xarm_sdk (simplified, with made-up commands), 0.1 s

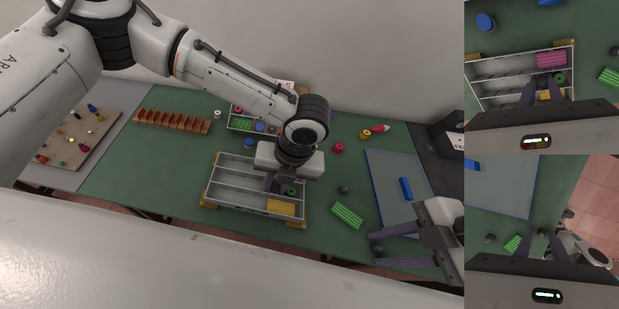R 263 -300 15, -3 21 -98, -99 -14 0, 41. L 354 -51 20, 0 0 -100, 0 -100 0, 28. Base. Camera 139 15 484, 54 12 -84, 22 -98 0
right.set_servo_cartesian([262.6, -299.7, 15.4, -179.9, 12.0, -81.9])
right.set_gripper_position(271)
left.set_servo_cartesian([354.2, -51.4, 20.1, 179.9, 0.1, -0.2])
left.set_gripper_position(188)
base.move(0.0, 0.0, 0.0)

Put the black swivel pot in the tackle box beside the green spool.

right.set_servo_cartesian([262.6, -299.5, 15.7, -179.8, 12.0, -81.9])
left.set_servo_cartesian([353.6, -54.2, 19.3, 179.8, 0.0, -0.2])
left.set_gripper_position(177)
